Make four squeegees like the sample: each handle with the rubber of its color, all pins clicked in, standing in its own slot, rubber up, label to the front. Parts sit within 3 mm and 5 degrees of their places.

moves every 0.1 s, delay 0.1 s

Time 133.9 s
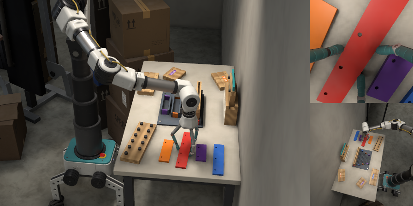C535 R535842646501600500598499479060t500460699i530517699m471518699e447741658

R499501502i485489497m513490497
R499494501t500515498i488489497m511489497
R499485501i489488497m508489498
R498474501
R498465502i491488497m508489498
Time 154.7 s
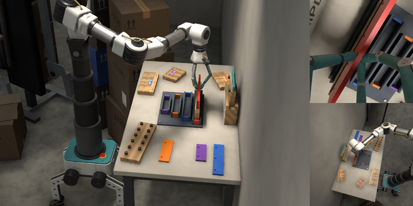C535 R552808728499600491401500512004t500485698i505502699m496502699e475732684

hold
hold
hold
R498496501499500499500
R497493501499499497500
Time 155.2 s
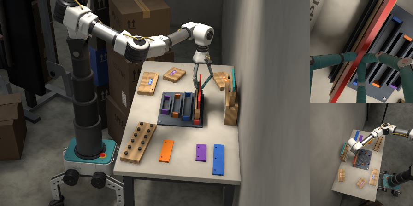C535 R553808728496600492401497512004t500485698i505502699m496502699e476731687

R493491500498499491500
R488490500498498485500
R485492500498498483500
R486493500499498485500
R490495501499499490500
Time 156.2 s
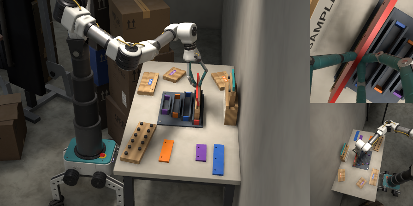C535 R549805728518598489402519509004t500485698i505502699m496502699e468733674

R500495505494501502500
R500498505494501502500
R500502505
R500505502498501502500
R500505501499501504500
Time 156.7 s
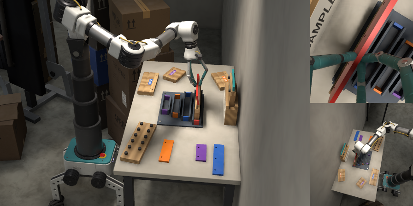C535 R550805728516597483402518509004t500485698i505502699m496502699e471732678

R500503501500501505500
R501501501500500506500
R501500501501500507500
R501499501501501508500
R501498501501501508500
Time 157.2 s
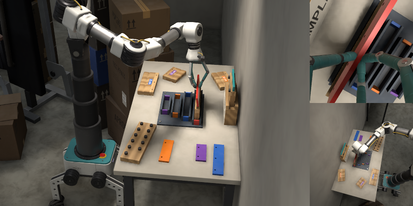C535 R550807728508598483401509510004t500485698i505502699m496502699e473732681

R502498502501501508500
R505498502500501508500
R506499502500501508500
R505500502500501506500
hold
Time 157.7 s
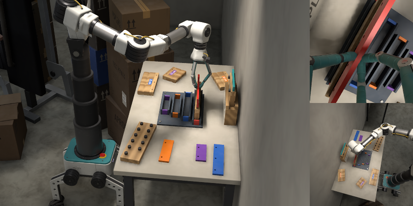C535 R551807728496599485401498512004t500485698i505502699m496502699e477731687

R500499501
hold
hold
hold
R501497501500500503500
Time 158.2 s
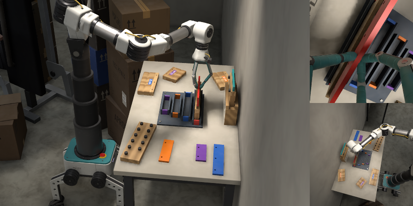C535 R551807728494599485401496512004t500485698i505502699m496502699e478731690

R503497501501500506500
R505497501501500507500
R505497501501501506500
R503498501500500502500
R500498501500500498500
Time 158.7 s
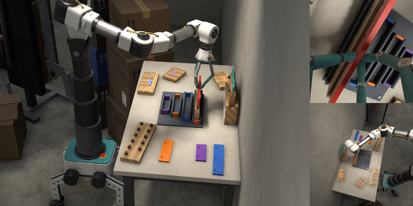C535 R553807728486598486402488512004t500485698i505502699m496502699e481729695

R495499502499499494500
R492499502499499493500
R492499502499500494500
hold
hold
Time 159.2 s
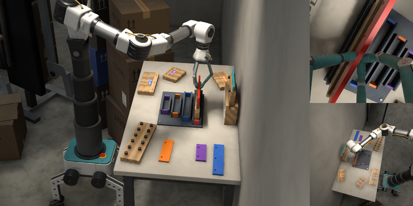C535 R551807728494599485401495512004t500485698i505502699m496502699e478731690

R499499501500500500500
hold
hold
R499501502
R499503503
R499503505
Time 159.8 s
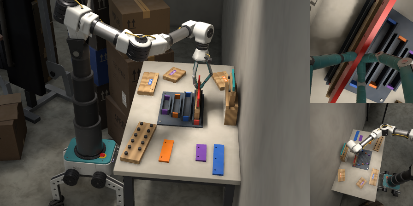C535 R552807728493599485401495512004t500485698i505502699m496502699e478731690

R499502506
R499502505502500499500
R499503502504500499500
R499504499506500499500
R499506498507500499500
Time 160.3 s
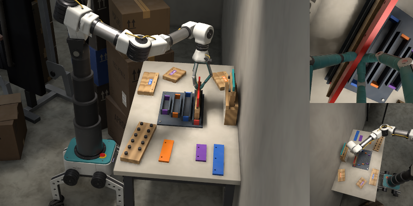C535 R552809730494599488401495512004t500485698i505502699m496502699e478732689

R499506498507500499500
R498505498506500499500e495502490
R498504499
R498504499501500500500
R499504500
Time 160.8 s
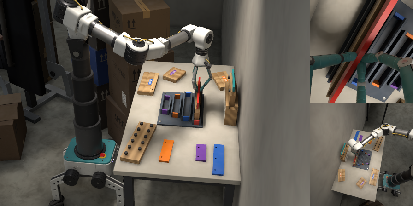C535 R551812729495600496401495512004t500485698i505502699m496502699e475733686

R499504501
hold
R499501501
hold
hold
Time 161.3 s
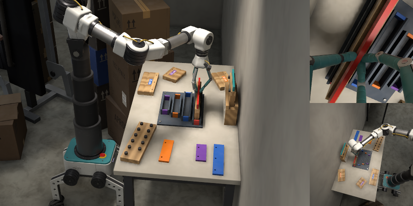C535 R551814729495600495401495512004t500485698i505503699m496502699e475734686

Rt500504499i495497498m506497498
R499499501t500499500i500500501m500500501
R499498501i501500500m499500500
R499497501t500498500i501501500m499501500
R499495501t500498500i502501499m498501499
R498491501t500497500m498501500
R492485500t500495500i508505500m491504500
R484481497i509505500m490505500
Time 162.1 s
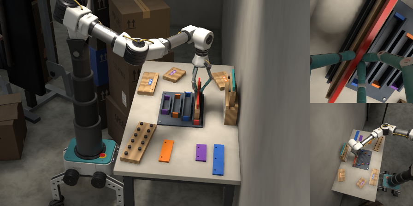C535 R551811729495600495401495511014t500480699i509505699m492505699e475733685

R471481488502500499500t500499501i508504501m492505500
R458484478503500498500t500502501
R447492466504500498500t500503500
R439499458504500497500t500502500m499500500
R436504452i500501500
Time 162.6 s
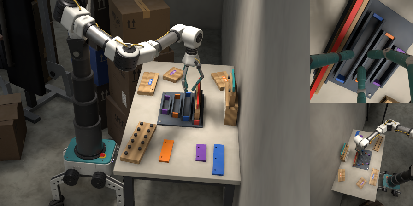C535 R537807721498600498401498511026t500480699i516509700m484510699e466732672

R435507450502500498500e434493443
R436510450
R438514451500500499500
R440524454
R444533457
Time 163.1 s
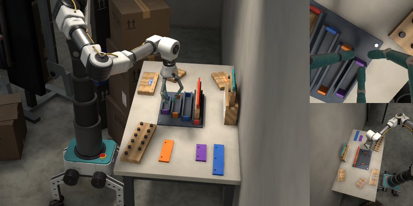C535 R509812699501600500401501511026t500480699i516510700m483509699e434730646

R451539462
R460540468
R471533477
R480523485
R489512492
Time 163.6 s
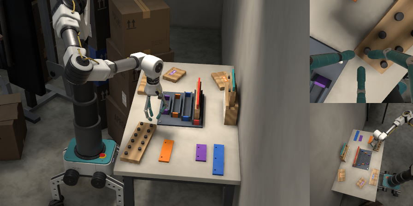C535 R494826687501600500401501511026t500480699i516510700m483509699e420729641

hold
R497501500
hold
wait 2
R499503501
R499507501
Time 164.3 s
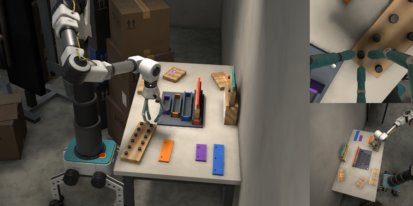C535 R492828685501600500401501511026t500480699i516510700m483509699e417729640

R499513502500500501500
R500516502
R500515502
R499512502
hold
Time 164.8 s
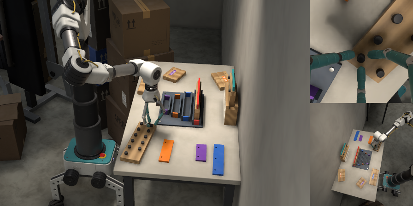C535 R493834685500600500401500511026t500480699i516510700m483509699e418731641

hold
hold
R500499501
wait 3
Rt500502500i497498500m502499500
Rt500505500i495497500m504498500
hold
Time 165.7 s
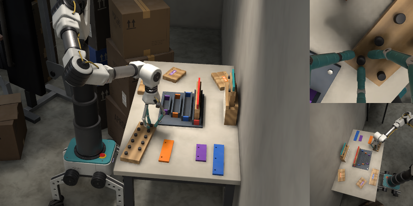C535 R493836685500600500401500511025t500481699i516510700m483509699e419732641

Rt500505500i495497500m504498500
Rt500505500i495497500m504498500
Rt500505500i495497500m504498500
Rt500502499i497498498m503499499
Rt500506497i490494495m509495496
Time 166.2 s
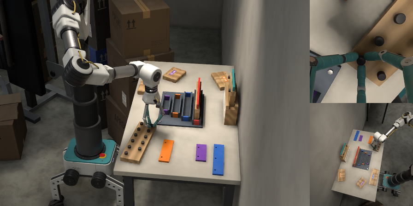C535 R493836685500600500401500511013t500487700i510506700m488507700e419732641

Rt500511495i484490492m515491493
Rt500513495i482489492m517490492
Ri483490493m516490493
R499496501
R499493501
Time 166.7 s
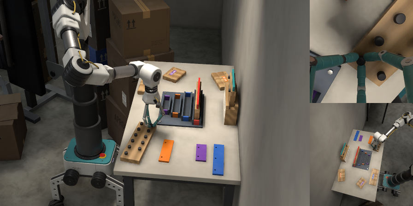C535 R493836685500600500401500511010t500488699i509506699m489506699e419732641

R500485502500500498500
R501478503499500496500
R504471506499500490500
R508469510498500483500
R513471515497500473500
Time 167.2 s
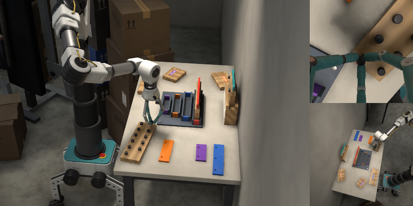C535 R494828686506600499401506511010t500488699i509506699m489506699e415728639

R518474521496500465500
R521479524496500460500
R524485526496500458500
R527491526496499457500
R530497526496499457500e492533509
